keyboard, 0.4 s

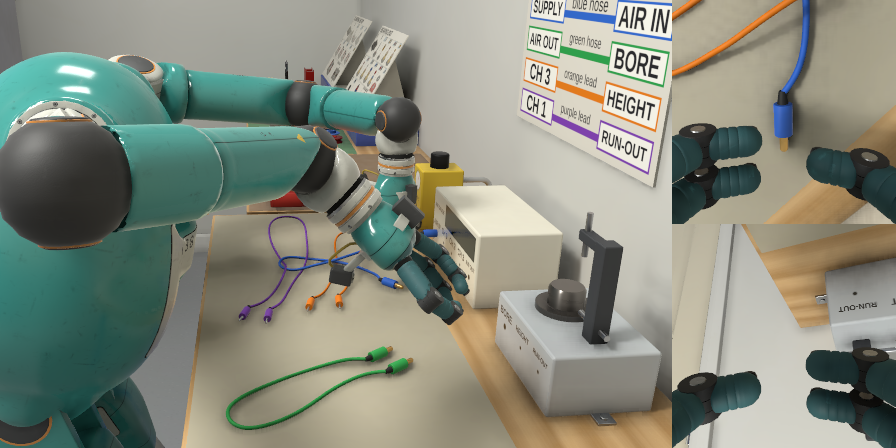R 142 343 690, 73 67 -13, 14 3 99, 23, tips 0 -21 129, 12 19 130, -12 19 130. L 102 453 1105, -1 100 -1, 71 1 71, 23, tips 0 21 130, 12 -19 130, -12 -20 131. Base. Camera 512, 1 34 94, 100 -2 0

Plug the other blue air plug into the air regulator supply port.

L> a5 f41 w4 e1
